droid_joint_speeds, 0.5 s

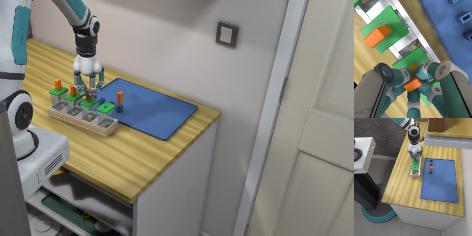R joints -6 19 118 1 42 100, 516 52 148, 1 1 -100, -9 -100 -1, 7, tips 0 -12 146, 16 -4 145, 6 10 144, -6 10 145, -15 -4 145. Torso joints 739. Base. Camera -540 -639 894, 79 26 -56, 36 -93 8

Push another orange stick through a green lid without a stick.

[0.00, 0.07, 0.01, 0.00, -0.08, 0.00, 0.82, 0.000, -0.002, 0.002, 0.000, 0.004, 0.000, -0.006, 0.000, -0.006, 0.005, 0.002, -0.005, 0.000, 0.005, -0.002, -0.002, 0.000, 0.000, 0.000]
